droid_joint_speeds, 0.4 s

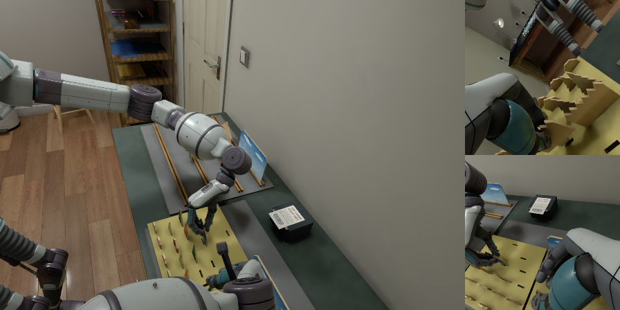R joints 133 49 -132 80 -33 55 172, 747 -278 229, -53 39 -76, 82 46 -34, 19, tips 21 38 153, 30 78 154, 6 78 154. L joints 94 23 -80 70 120 -88 -125, 715 -37 106, 5 -40 -92, 95 31 -9, 0, tips 21 -47 153, 30 -66 155, 6 -69 154. Torso joints 482. Base. Camera 685 -618 881, 13 77 -62, 99 -10 9

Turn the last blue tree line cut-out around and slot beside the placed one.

[0.00, 0.00, 0.00, 0.00, 0.00, 0.00, 0.00, 0.84, 0.000, 0.000, 0.000, 0.000, 0.000, 0.000, 0.000, 0.000, 0.000, -0.03, 0.03, 0.02, 0.04, 0.00, 0.08, 0.06, 1.00, 0.000, 0.000, 0.000, 0.000, 0.000, 0.000, 0.000, 0.000, 0.000, 0.000, 0.000, 0.000, 0.000]
